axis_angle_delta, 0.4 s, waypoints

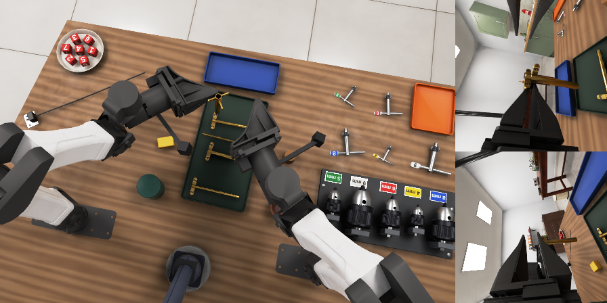R 360 -90 185, 81 59 0, -3 3 -100, 24. L 380 13 158, 65 -75 -9, -8 5 -100, 8. Camera 92 -77 943, 21 4 -98, 19 -98 0

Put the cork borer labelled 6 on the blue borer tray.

right position: 4.9 -10.6 -0.1; rotation: -0.01 0.02 -1.00 18.4; gripper: 2.3
left position: 6.4 -3.0 2.0; rotation: 0.96 -0.27 0.02 23.1; gripper: 0.0
